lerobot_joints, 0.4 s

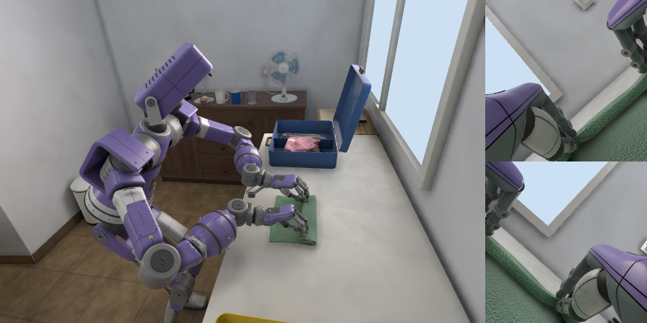R joints 80 42 -72 113 -22 -60 78, 616 -95 32, 69 1 -73, 71 18 68, 0, tips 15 39 124, 21 53 126, 4 51 126, -13 47 122. L joints 87 38 -82 112 -22 -68 82, 613 68 31, 69 1 -72, -72 15 -68, 0, tips 16 -37 125, 22 -52 126, 6 -52 126, -13 -47 122. Torso joints 340. Base. Camera 631 -801 690, -24 84 -49, 97 23 -7
{"right_j1.pos": 79.6, "right_j2.pos": 42.4, "right_j3.pos": -72.5, "right_j4.pos": 113.2, "right_j5.pos": -21.6, "right_j6.pos": -59.8, "right_j7.pos": 77.5, "right_grip.pos": 0, "right_thumb_x.pos": 15.1, "right_thumb_y.pos": 38.5, "right_thumb_z.pos": 124.3, "right_index_x.pos": 21.4, "right_index_y.pos": 52.8, "right_index_z.pos": 126.2, "right_middle_x.pos": 4.0, "right_middle_y.pos": 51.5, "right_middle_z.pos": 126.2, "right_ring_x.pos": -12.6, "right_ring_y.pos": 46.7, "right_ring_z.pos": 121.8, "left_j1.pos": 86.5, "left_j2.pos": 38.2, "left_j3.pos": -81.7, "left_j4.pos": 112.1, "left_j5.pos": -21.9, "left_j6.pos": -67.6, "left_j7.pos": 82.5, "left_grip.pos": 0, "left_thumb_x.pos": 15.8, "left_thumb_y.pos": -37.2, "left_thumb_z.pos": 124.6, "left_index_x.pos": 21.6, "left_index_y.pos": -52.4, "left_index_z.pos": 126.3, "left_middle_x.pos": 5.9, "left_middle_y.pos": -52.2, "left_middle_z.pos": 126.2, "left_ring_x.pos": -12.8, "left_ring_y.pos": -47.3, "left_ring_z.pos": 121.7, "t1.pos": 340.3, "forward.pos": 0.0, "left.pos": 0.0, "turn_left.pos": 0.0}

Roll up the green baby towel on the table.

{"right_j1.pos": 86.4, "right_j2.pos": 42.7, "right_j3.pos": -71.4, "right_j4.pos": 113.9, "right_j5.pos": 2.0, "right_j6.pos": -63.1, "right_j7.pos": 67.8, "right_grip.pos": 34, "right_thumb_x.pos": 14.9, "right_thumb_y.pos": 22.1, "right_thumb_z.pos": 123.9, "right_index_x.pos": 20.9, "right_index_y.pos": 71.2, "right_index_z.pos": 124.8, "right_middle_x.pos": 4.0, "right_middle_y.pos": 72.0, "right_middle_z.pos": 125.4, "right_ring_x.pos": -12.3, "right_ring_y.pos": 66.2, "right_ring_z.pos": 122.0, "left_j1.pos": 91.8, "left_j2.pos": 38.0, "left_j3.pos": -78.4, "left_j4.pos": 112.9, "left_j5.pos": 0.9, "left_j6.pos": -69.6, "left_j7.pos": 73.4, "left_grip.pos": 31, "left_thumb_x.pos": 15.0, "left_thumb_y.pos": -22.1, "left_thumb_z.pos": 124.0, "left_index_x.pos": 20.7, "left_index_y.pos": -71.4, "left_index_z.pos": 125.6, "left_middle_x.pos": 3.9, "left_middle_y.pos": -68.8, "left_middle_z.pos": 124.7, "left_ring_x.pos": -12.5, "left_ring_y.pos": -69.0, "left_ring_z.pos": 122.2, "t1.pos": 340.4, "forward.pos": 0.0, "left.pos": 0.0, "turn_left.pos": 0.0}
